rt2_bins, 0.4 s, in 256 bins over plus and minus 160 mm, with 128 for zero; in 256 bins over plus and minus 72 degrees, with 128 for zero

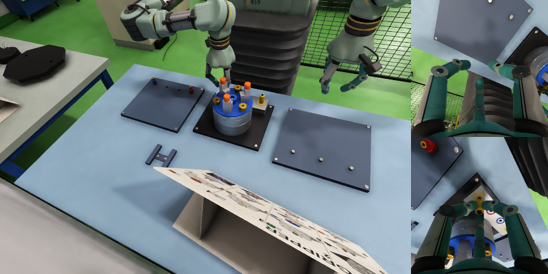R 360 -78 79, 0 0 -100, -33 94 0, 11, tips 0 -13 146, 11 7 146, -13 7 146. L 387 260 177, 0 0 -100, 85 -53 0, 39, tips 0 28 147, 24 -14 147, -24 -14 147. Base. Camera 937 171 590, -52 -32 -79, -41 91 -10

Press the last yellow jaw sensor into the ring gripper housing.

0 127 128 123 128 128 141 255 128 134 124 120 123 122 136 123 122 128 128 128 128 128 128 184 128 128 128 128 128 128 128 128 128 128 128 128
